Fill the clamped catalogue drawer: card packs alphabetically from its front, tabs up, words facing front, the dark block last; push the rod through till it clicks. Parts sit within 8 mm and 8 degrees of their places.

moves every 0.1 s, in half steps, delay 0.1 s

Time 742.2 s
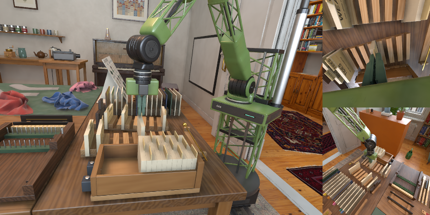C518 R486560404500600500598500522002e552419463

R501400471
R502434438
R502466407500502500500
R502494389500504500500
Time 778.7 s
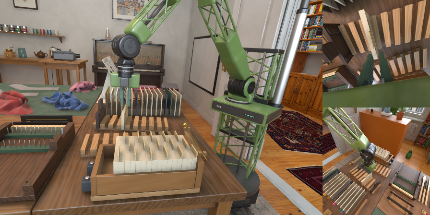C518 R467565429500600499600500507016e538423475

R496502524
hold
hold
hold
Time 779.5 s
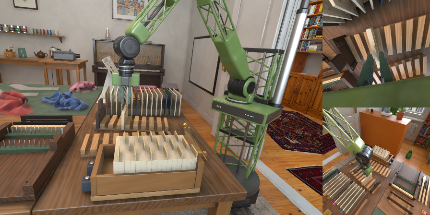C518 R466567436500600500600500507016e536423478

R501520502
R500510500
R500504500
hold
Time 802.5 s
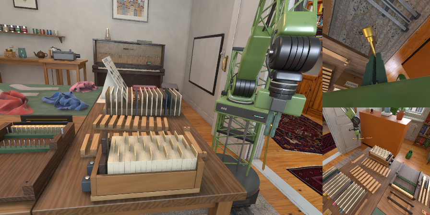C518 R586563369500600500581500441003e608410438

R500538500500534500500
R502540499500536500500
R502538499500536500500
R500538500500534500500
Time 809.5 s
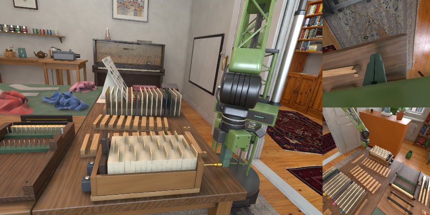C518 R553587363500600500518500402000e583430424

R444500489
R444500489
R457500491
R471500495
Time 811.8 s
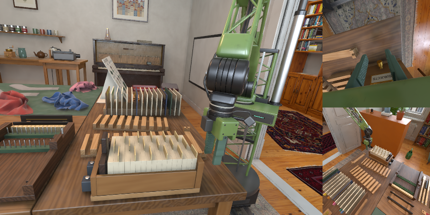C518 R545575362500600500518500402050e581426430

R514430504500500500540
R507458502
R504480499
R502494499
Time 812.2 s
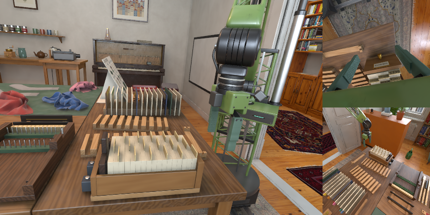C518 R547560362500600499518499402103e587417437

hold
hold
hold
hold
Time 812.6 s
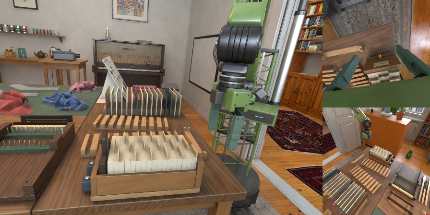C518 R548559362500600500518500402103e587417437

hold
hold
hold
hold
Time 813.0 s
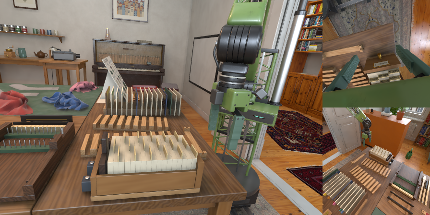C518 R548559362500600500518500402103e587417437

done
